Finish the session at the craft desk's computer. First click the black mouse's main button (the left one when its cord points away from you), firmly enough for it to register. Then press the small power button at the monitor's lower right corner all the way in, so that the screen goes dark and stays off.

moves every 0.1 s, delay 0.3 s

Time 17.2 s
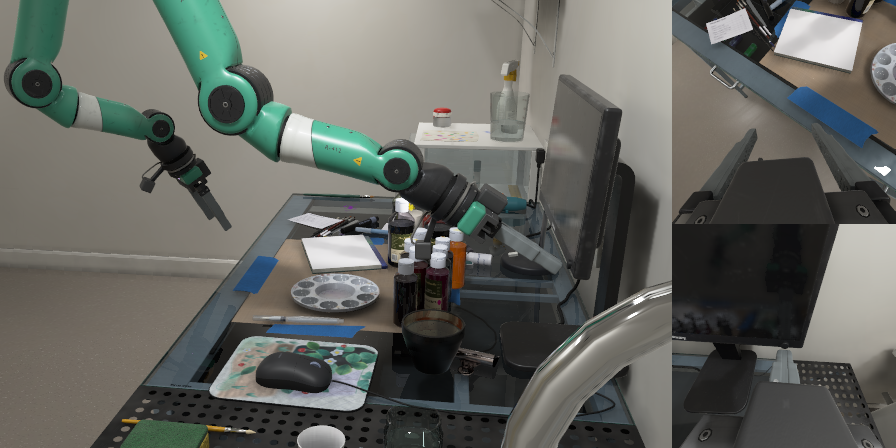C519 R572591466584553484481500402000e465537486 L436621609541588525552500414080e364539565

hold
hold
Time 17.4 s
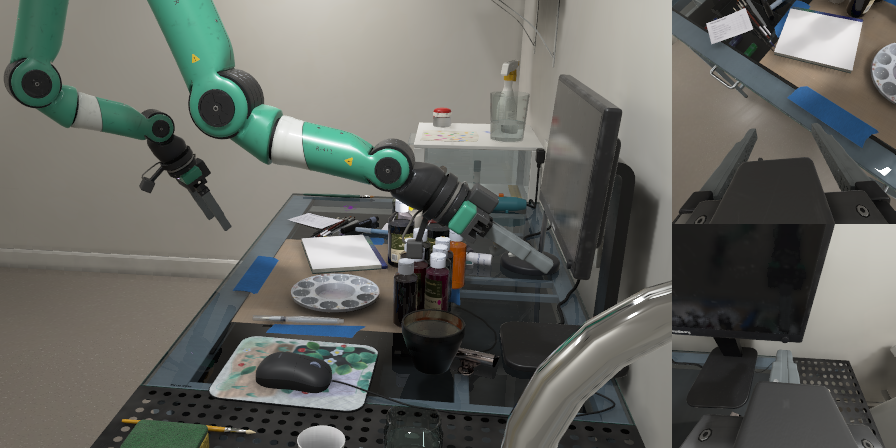C519 R570591466584553484481500402000e462538487 L436621609541588525552500414080e364539565

R494499501500500501540
R487499503500500503540
R474499505501500505540
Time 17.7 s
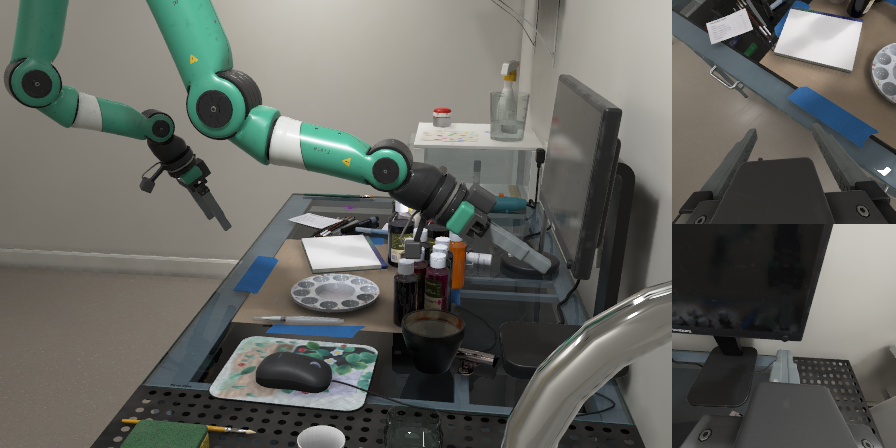C519 R569591466584552484481500402000e461539487 L436621609541588525552500414080e364539565

R462499507501500507540
R452499509502500508540
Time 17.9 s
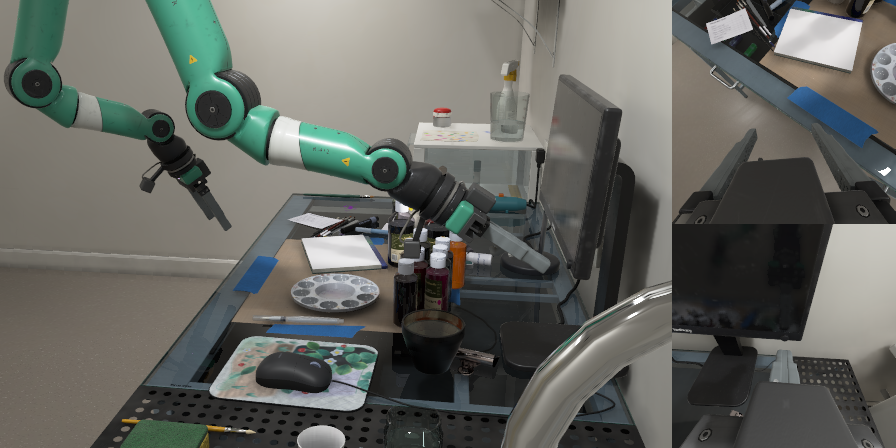C519 R569591466583553484481500402000e461539487 L436621609541588525552500414080e364539565

R446499510502500509540
R445499510502500509535
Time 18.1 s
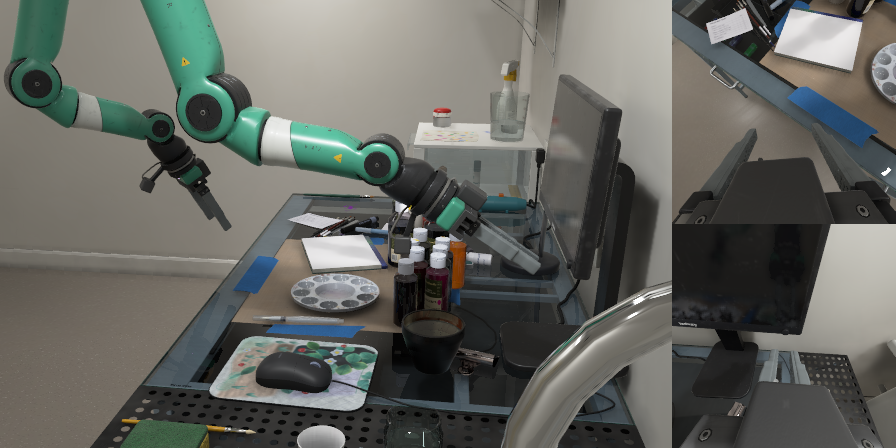C519 R564591467582556484481500402023e457540488 L436621609541588525552500414080e364539565

R447498510501500509500
R453499508501500508500
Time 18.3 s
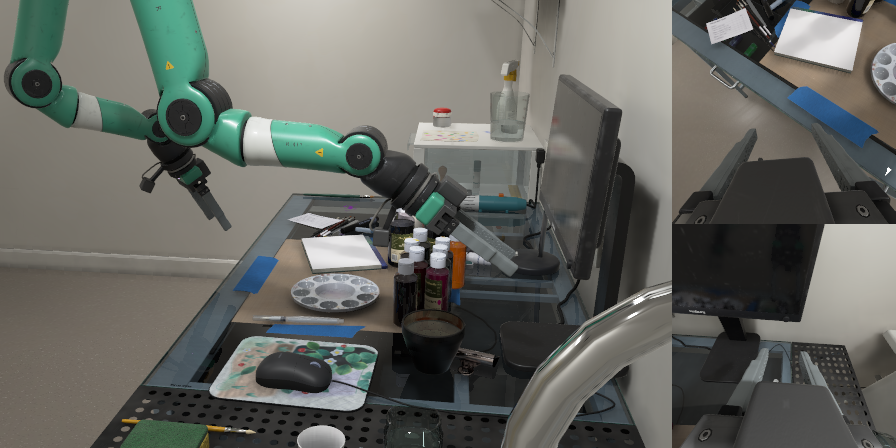C519 R556591469579560485481500402052e450542489 L436621609541588525552500414080e364539565

R461499507501500507500
R472500505501500505500
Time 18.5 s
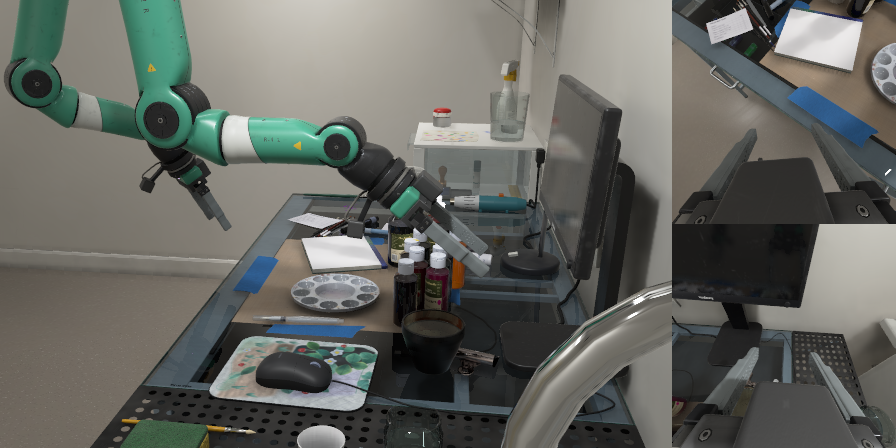C519 R547591470576564485481500402080e443543490 L436621609541588525552500414080e364539565

R481499504501500504500
R490500502
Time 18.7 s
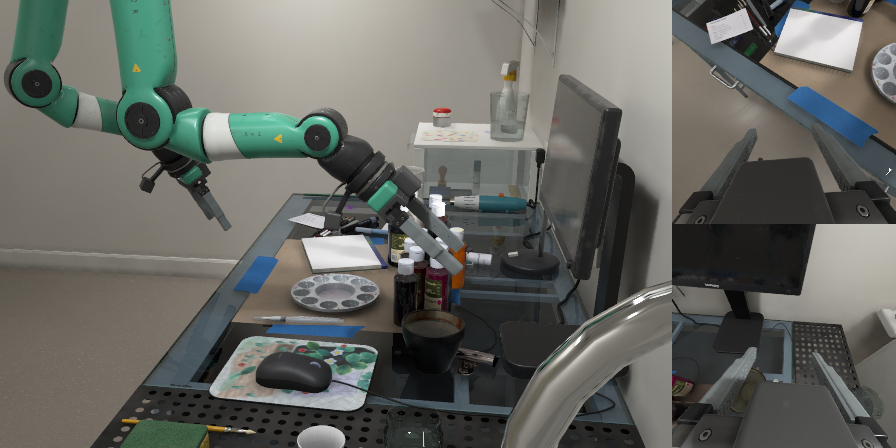C519 R539590472573567486481500402080e436543492 L436621609541588525552500414080e364539565

hold
hold
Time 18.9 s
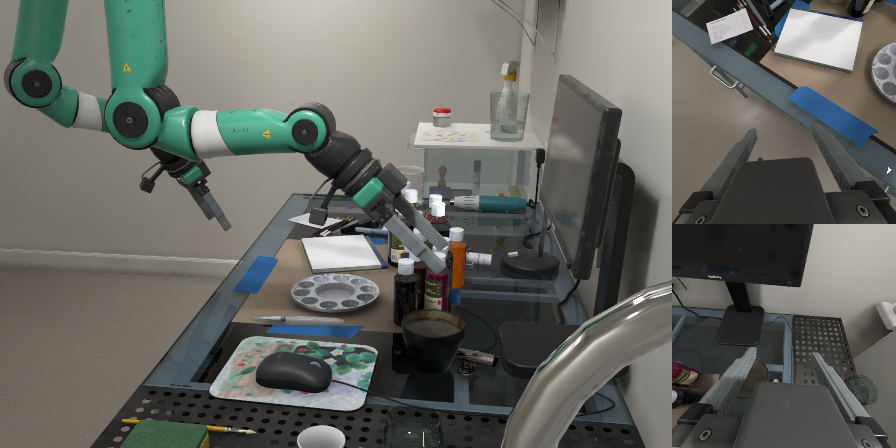C519 R535590473571569486481500402080e432543493 L436621609541588525552500414080e364539565

hold
hold
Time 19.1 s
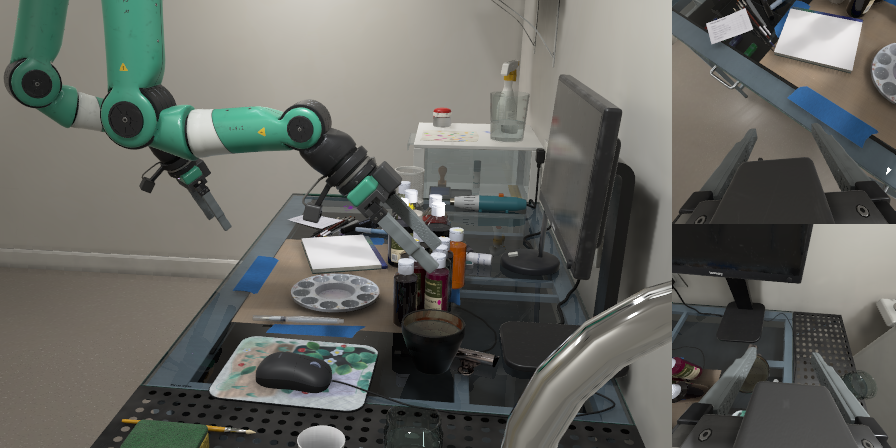C519 R533590473570570486481500402080e430543493 L436621609541588525552500414080e364539565

hold
hold
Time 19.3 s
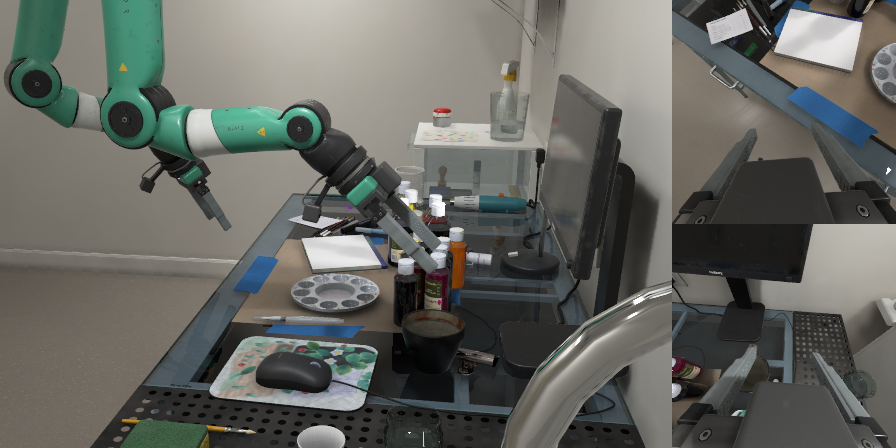C519 R533590473569571486481500402080e430543493 L436621609541588525552500414080e364539565

hold
hold
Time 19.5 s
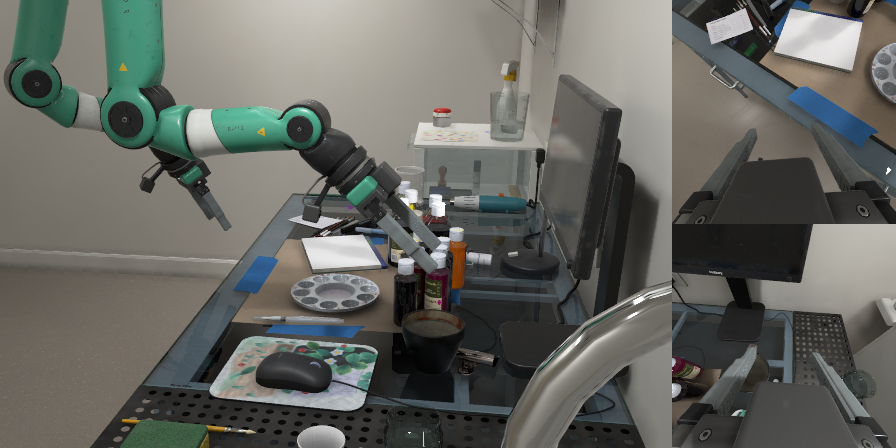C519 R533590473569571486481500402080e430543493 L436621609541588525552500414080e364539565

hold
hold
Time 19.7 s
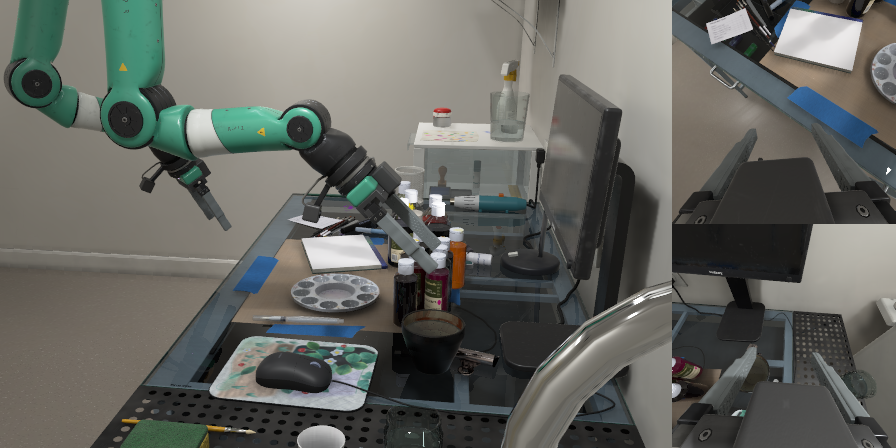C519 R533590473569571486481500402080e430543493 L436621609541588525552500414080e364539565

hold
hold
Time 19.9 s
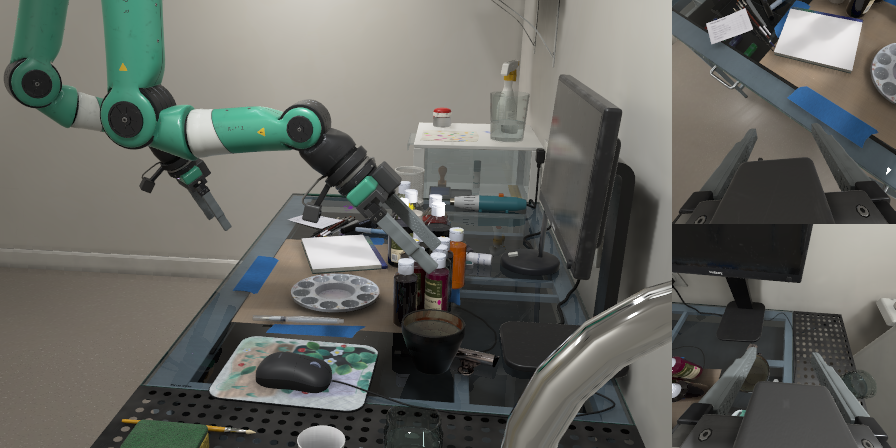C519 R533590473569571486481500402080e430543493 L436621609541588525552500414080e364539565

done
